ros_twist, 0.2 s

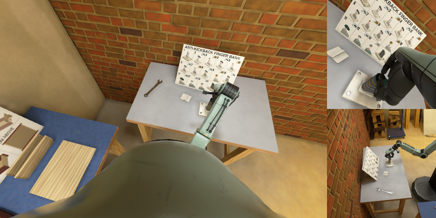R 644 -286 982, -1 -1 -100, 96 -27 0, 9, tips 22 37 129, 23 76 131, 8 53 87, -14 49 78. Base. Camera 99 4 1709, 53 3 -85, 5 -100 0

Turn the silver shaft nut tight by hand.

twist: {linear: {x: 0.004, y: 0.003, z: -0.001}, angular: {x: -0.01, y: 0.02, z: 1.37}}
gripper: {position: 0.009}
thumb: {thumb_x: 0.000, thumb_y: 0.000, thumb_z: 0.000}
index: {index_x: 0.000, index_y: 0.000, index_z: 0.000}
middle: {middle_x: 0.000, middle_y: 0.000, middle_z: 0.000}
ring: {ring_x: 0.001, ring_y: -0.002, ring_z: 0.006}
cmd_vel: {linear: {x: 0.000, y: 0.000}, angular: {z: 0.00}}
